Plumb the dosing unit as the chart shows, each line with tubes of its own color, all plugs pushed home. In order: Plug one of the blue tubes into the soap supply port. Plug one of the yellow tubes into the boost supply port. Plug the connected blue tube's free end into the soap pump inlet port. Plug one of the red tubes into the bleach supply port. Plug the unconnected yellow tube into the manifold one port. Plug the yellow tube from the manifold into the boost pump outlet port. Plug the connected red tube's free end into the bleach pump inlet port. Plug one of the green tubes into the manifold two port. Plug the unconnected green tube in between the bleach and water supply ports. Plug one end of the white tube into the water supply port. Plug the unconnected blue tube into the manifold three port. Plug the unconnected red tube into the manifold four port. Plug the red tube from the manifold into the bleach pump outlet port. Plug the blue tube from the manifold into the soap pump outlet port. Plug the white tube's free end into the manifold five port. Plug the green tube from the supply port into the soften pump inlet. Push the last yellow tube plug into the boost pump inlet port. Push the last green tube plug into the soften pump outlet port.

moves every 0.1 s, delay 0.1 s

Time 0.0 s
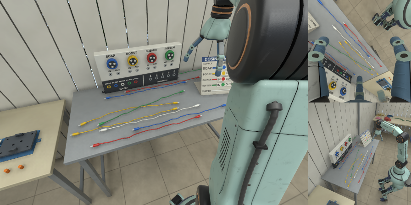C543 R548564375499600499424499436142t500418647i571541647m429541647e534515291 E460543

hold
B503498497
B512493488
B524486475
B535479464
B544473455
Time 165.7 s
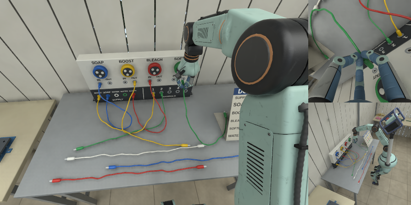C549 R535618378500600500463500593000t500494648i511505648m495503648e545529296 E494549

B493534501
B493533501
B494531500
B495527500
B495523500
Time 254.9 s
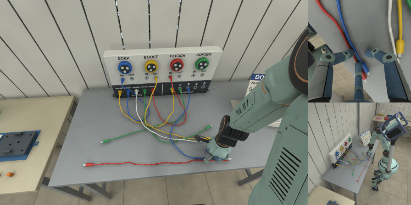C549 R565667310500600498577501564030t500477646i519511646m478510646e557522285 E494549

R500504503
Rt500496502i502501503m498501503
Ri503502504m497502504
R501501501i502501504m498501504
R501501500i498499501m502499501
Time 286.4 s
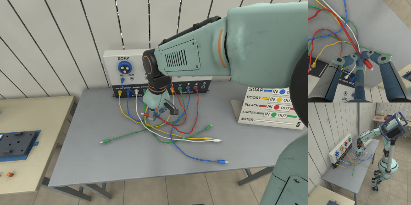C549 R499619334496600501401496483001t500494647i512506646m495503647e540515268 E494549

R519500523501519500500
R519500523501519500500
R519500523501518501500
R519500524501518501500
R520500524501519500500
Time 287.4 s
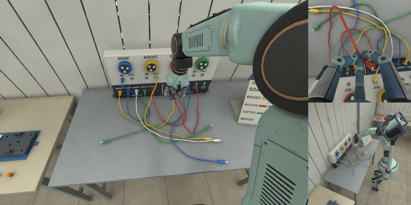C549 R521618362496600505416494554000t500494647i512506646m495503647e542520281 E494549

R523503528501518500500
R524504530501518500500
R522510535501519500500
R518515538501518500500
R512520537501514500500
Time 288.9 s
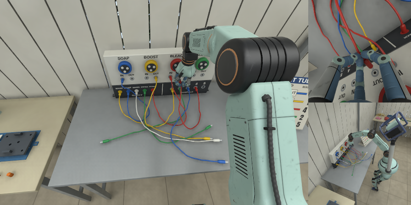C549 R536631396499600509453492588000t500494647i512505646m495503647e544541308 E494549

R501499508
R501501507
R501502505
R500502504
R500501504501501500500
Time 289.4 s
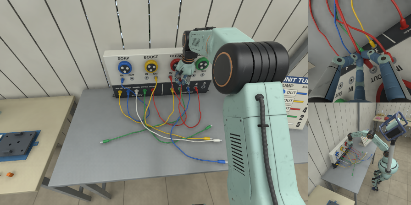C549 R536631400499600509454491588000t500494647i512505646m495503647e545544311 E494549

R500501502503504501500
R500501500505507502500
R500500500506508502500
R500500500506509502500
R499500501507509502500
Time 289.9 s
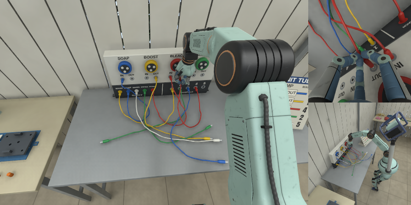C549 R536632401498599515462485591000t500494647i512505646m495503647e545542309 E494549

R499499501506508502500
R499499502504505501500
R500500505
R500501506
R500500506
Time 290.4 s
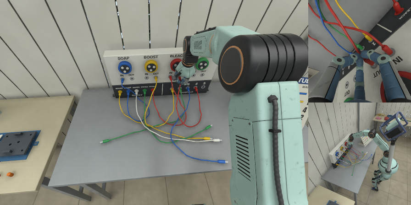C549 R536631402498597524473476593000t500494647i512505646m495503647e545539306 E494549

R500500505
hold
hold
R500500505t500520487i474488482m525485479
R499500508t500523485i472486479m528484476
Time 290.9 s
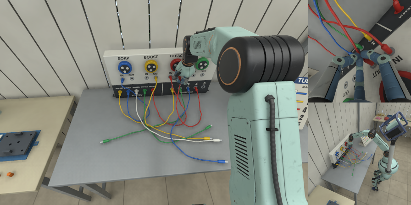C549 R536632403498597524473477593000t500494647i512505646m495503647e545540307 E494549

R499500509t500523484i471486478m528484475
R499500510
R499500512
R499500513
R499500511
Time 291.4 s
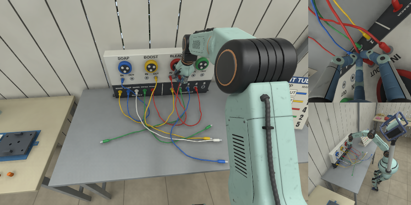C549 R535632406498597523473477593000t500493647i511503646m495502647e545542309 E494549

R499500510
R499500510
R499500509
R499500505
R500500500
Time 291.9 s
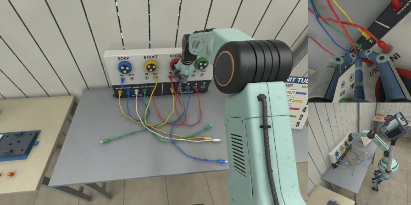C549 R536632407498597524473477593001t500492647i512501646m495500646e544543310 E494549

R500500496
R500500494
R500500495t500525484
hold
hold
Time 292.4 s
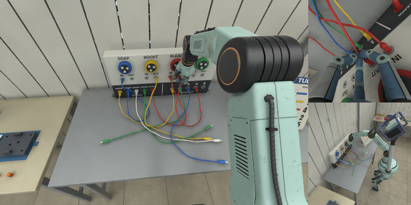C549 R536632403498597524473476593000t500493647i512503646m495502646e545540307 E494549

Ri471487479m528485477
Rt500516489i478491485m520489484
Rt500499497i493500495m502499495
Rt500485500i506507500m487508500
Rt500483501i508508501m484509501
Rt500482502i507509501m485509502
Rt500488501i504504501m493504501
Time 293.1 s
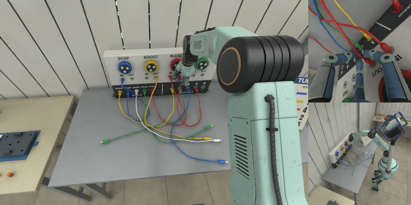C549 R536631403498597524473476593018t500483646i516508646m487508645e545540307 E494549

Rt500498500i501501500
Rt500503500
hold
hold
hold
R500494496
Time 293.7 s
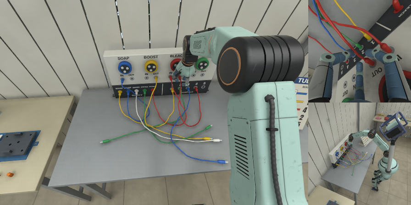C549 R536631403498597524473476593031t500477646i520512647m480512646e545540307 E494549

R501487491
R501481485
R502480481
R502483479
R502489479
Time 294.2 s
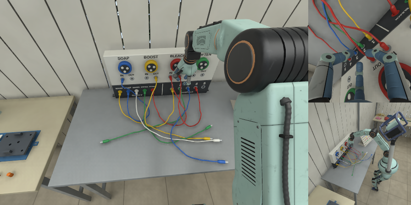C549 R536624397498597524473476593031t500477646i520512647m480512646e545533300 E494549

R501494481
R501497484
R501499491
hold
hold
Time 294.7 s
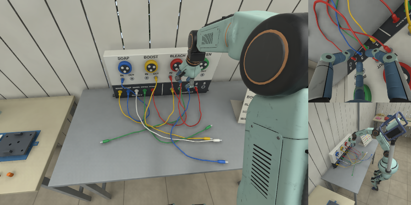C549 R537621389498597524473476593031t500477646i520512647m480512646e546527293 E494549

hold
hold
B500504500
B500510500
B500518500
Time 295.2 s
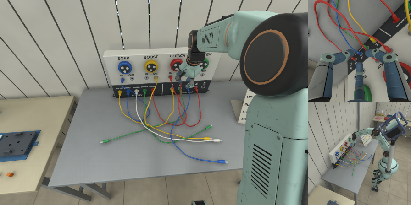C549 R537621388498597524473476593031t500477646i520512647m480512646e545527293 E494549

B500524500
B500529500
B499532500
B499533500
B500532500
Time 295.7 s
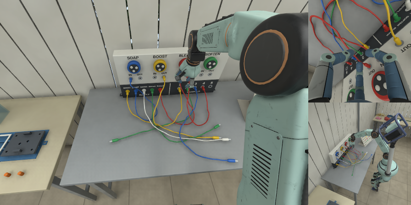C549 R537621388498597524473476593031t500477646i520512647m480512646e544527293 E494549

B500529500
B500524500
B500518500
B500511500
hold
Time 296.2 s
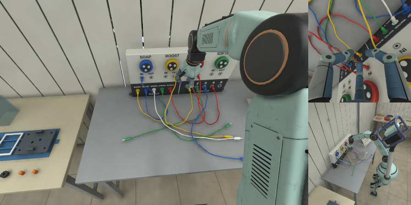C549 R538621388498597524473476593031t500477646i520512647m480512646e547527293 E494549

hold
R503500499 B500500500
R506500492
R511500483500501500500
R520500474499504500500
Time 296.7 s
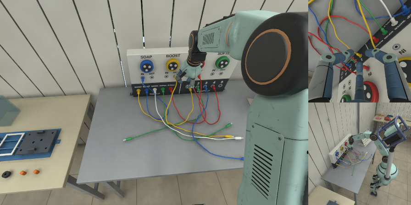C549 R538621387498597524473476593031t500477646i520512647m480512646e546526292 E494549

R527500467498508500500
R529500463498512500500
R530500460497516500500
R529499461497518500500
R528500464496518500500
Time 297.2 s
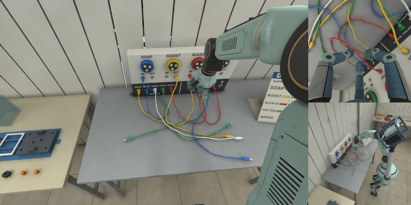C549 R552621369501598522490478597031t500477646i520512647m480512646e550518279 E494549

R526500467496518500500
R525500468496518501500
R524500469496518501500
R523500471497517501500
R522500472497517501500
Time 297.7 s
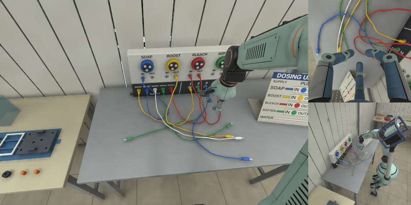C549 R567621351506599515523484596031t500477646i520512647m480512646e552514268 E494549

R522501472497518501500
R522502472497518501500
R522504471497518502500
R522507471497518502500
R523510472497518502500
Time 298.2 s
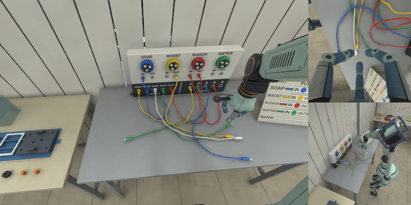C549 R579622335506599508554490583031t500477646i520512647m480512646e553512261 E494549

R522516473498517502500
R521521474498517502500
R519528476498518502500
R517534478498518502500
R516540480499517502500
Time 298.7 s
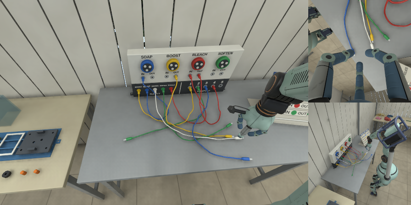C549 R590630322504600503577495564031t500477646i520512647m480512646e556512262 E494549

R515543482499515502500
R512540485499511502500
R509534489500507501500
R506527493
R503520496500501499500
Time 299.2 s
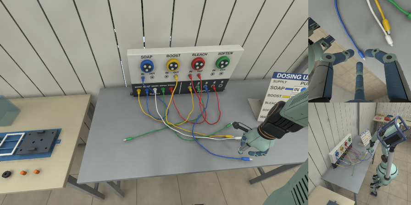C549 R598653311499600500592501540031t500477646i520512647m480512646e566518274 E494549

R501511498
R500503499500500500500
R500500500
hold
R499501500
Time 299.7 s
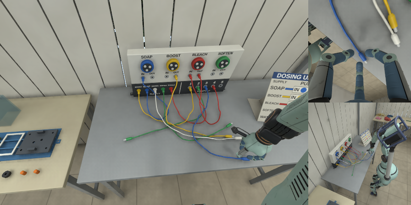C549 R599658310500600500592500539031t500477646i520512647m480512646e570520278 E494549

R497506497500499500500
R495513494500498500500
R496516494500497500500
R497516496
R498513498501499500500
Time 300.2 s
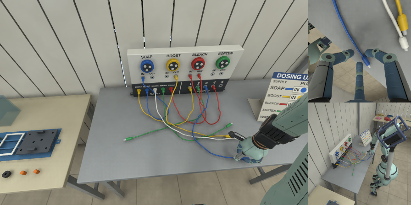C549 R597664308500600500591500542031t500477646i520512647m480512646e571522281 E494549

R498510499
R499506500
hold
R500500500
hold
Rt500505500i496497500m504498500
R500501500
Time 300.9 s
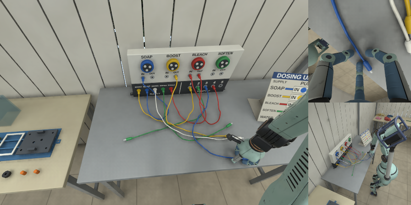C549 R597668308500600501591500542031t500477646i520512647m480512646e573524284 E494549

Rt500505500i496497500m504498500
R500502499t500505500i496498500m504498500
Rt500505500i496498500m504498500
R501501499t500504500i496498500m504498500
Rt500504500i496498500m504497500
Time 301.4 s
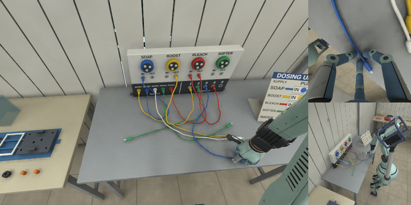C549 R597668308500600501591500542018t500484646i515508647m485509646e574524284 E494549

R501501500t500504500i496498500m504497500
R501501500t500504500i496498500m504498500
R502502500t500505500i495497500m504498500
R502502500t500505500i495497500m505497500
R502502500i494496499m505497499
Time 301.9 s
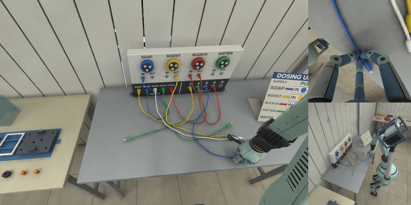C549 R597668308500600501591500542008t500489647i511506647m489506647e574524284 E494549

Rt500501499i498499499m507496499
R502501500m507496498
R502499500t500505498i495498498m504498498
R501495500t500510496i488494494m509495494
R500490500t500514493i482491490m515492490
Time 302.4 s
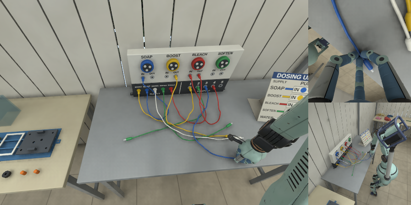C549 R598668307500600501591500542006t500489648i511505648m492504648e574524284 E494549

R500485500t500516491i479488486m519490487
R500484500t500514492
R500489500m516492489
hold
hold
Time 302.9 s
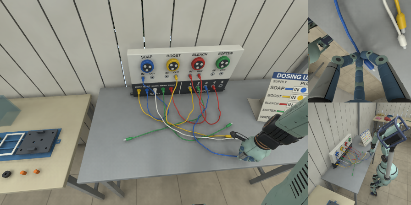C549 R598661308500600501591500542000t500493646i510505648m494502646e570520278 E494549

hold
R499490500
R497478501500499500500
R493467505500497500500
R489459508499494499500
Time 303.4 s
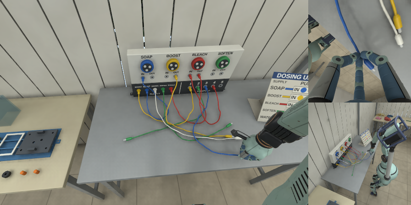C549 R597656308500600501590500543000t500493646i510505648m494502646e567518275 E494549

R485455511499490499500
R482453513500488500500
R479456515500487500500
R475458518500485500500
R470465522500484500500
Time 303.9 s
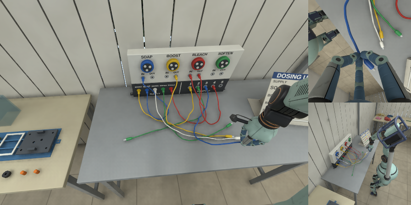C549 R590635313501600501583499556000t500493646i510505648m494502646e554511258 E494549

R465472526500483500500
R461481529500482500500
R460489530500482500500
R460495530500482500500
R460499531501481500500i480489487
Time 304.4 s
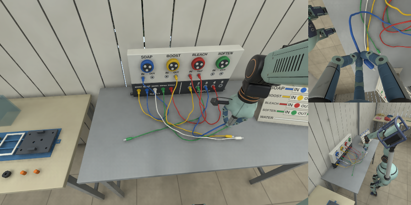C549 R570619328503600501558497581000t500493646i510505648m494502646e551510254 E494549

R461501530501482500500
R461501529501482500500
R461501529501481500500
R461501530501481500500
R460501530501481501500
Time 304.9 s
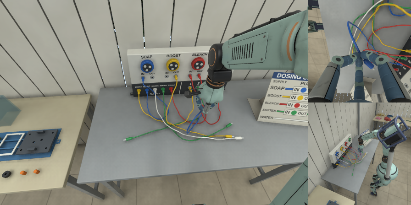C549 R548618343504600503527496596000t500493646i510505648m494502646e549513265 E494549

R459500530501482501500
R459500530502482500500
R459501531502482500500
R458502532501482500500
R458503532501483501500
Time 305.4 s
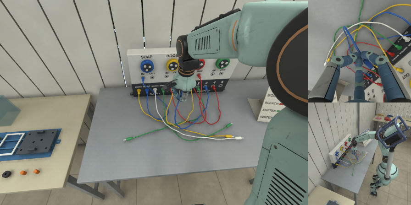C549 R526618360503600506492494600000t500493646i510505648m494502646e543519279 E494549

R458505531501484501500
R459507532502485500500
R464513533502487500500
R470519535501489501500
R480523534501492501500
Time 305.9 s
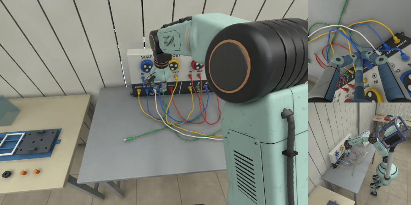C549 R504622377501600508464493593000t500493646i509505648m494502646e532531295 E494549

R490522530501494501500
R496518523
R499514517
R499508510501500500500
hold
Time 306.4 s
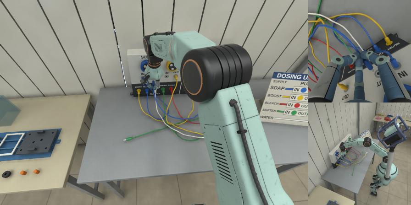C549 R497632391500600508455493589000t500493646i509506648m494502646e527545308 E494549

hold
hold
R500499504
R498499507501499501500
R498500508
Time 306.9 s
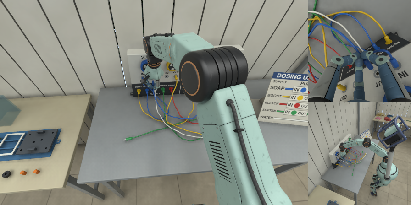C549 R497633392500600509455492589000t500493646i509506648m494502646e527547309 E494549

R499500507500499500500
R500501506
R500501505
R501502504
R501502504
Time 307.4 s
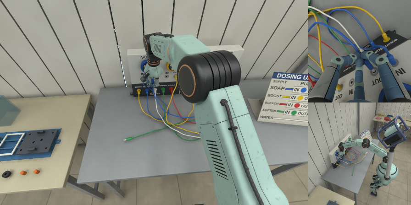C549 R496633396499600509454492588000t500493646i509506648m494502646e526550311 E494549

R500500502503504501500
R499498500505508502500
R499496500507509502500
R499496500507509502500
R499496500507509502500
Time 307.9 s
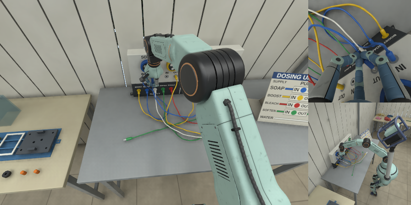C549 R496633398498599515462485591000t500493647i509505648m494502646e527547309 E494549

R499496501506508502500
R499498503504505502500
R499499505
R499500506
R500500507
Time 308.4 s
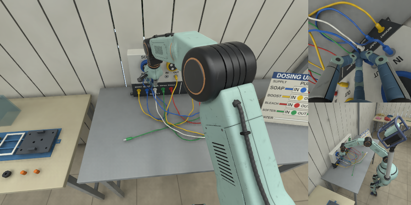C549 R496631398497597524473477593000t500492647i509504648m494501646e528543306 E494549

R500500505
hold
hold
R500499506t500517490i477488484m518492487
R499499508t500523485i470484476m526488479
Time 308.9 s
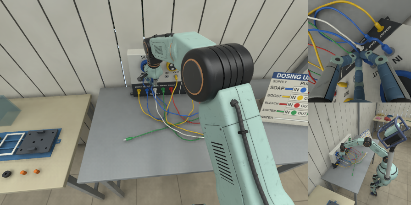C549 R496631399497597523473477594000t500491647i509504648m495500646e527544307 E494549

R499500510t500525484i469484475m526488478
R499500511m527488478
R500500512
R500500512
R500500511
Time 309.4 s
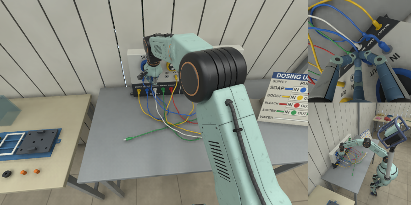C549 R495631403497597523473477594000t500490648i508500647m494498645e527547310 E494549

R499500510
Rm526491479
R500500508
R500500504
R501500500
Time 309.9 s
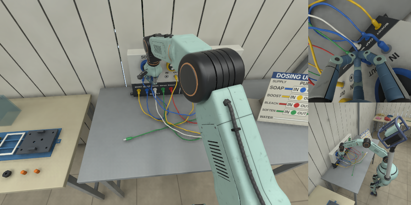C549 R495631403497597524473476593001t500489648i508499647m495497644e527548311 E494549

R501500496
R501500494
R501500496
hold
hold
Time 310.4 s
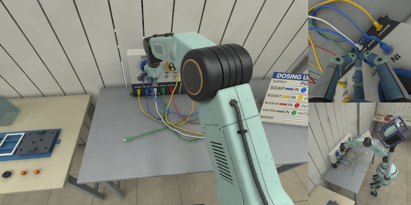C549 R496631400497597524473476593000t500491647i508502647m494500645e527544307 E494549

Rt500524484i471486476m526488479
Rt500516489i480491484m518493487
Rt500499496i497501495m500503497
Rt500487499i510508499m487510501
Rt500485501i512509500m485512502
Rt500484502i512510501m486510503
Rt500489502i506504501m494504502
